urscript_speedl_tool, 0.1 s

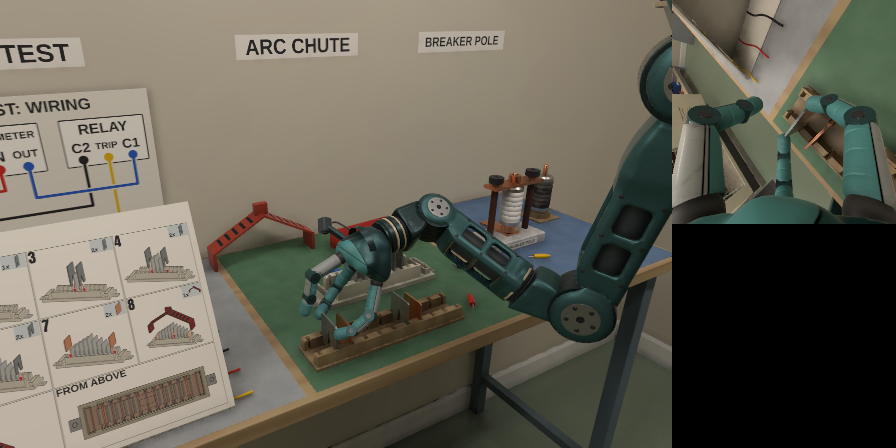R -23 426 656, -58 75 -32, 66 66 36, 58, tips 0 -37 152, 33 19 152, -31 18 152. Base. Camera 1361, 0 38 93, 100 1 0

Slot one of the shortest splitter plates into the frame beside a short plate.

speedl(in_tool([0.000, 0.000, 0.000, 0.00, 0.00, 0.00]), a=5)
rq_move(188)
set_thumb([0.000, 0.000, 0.000])
set_index([0.000, 0.000, 0.000])
set_middle([0.000, 0.000, 0.000])
set_base([0.000, 0.000, 0.00])
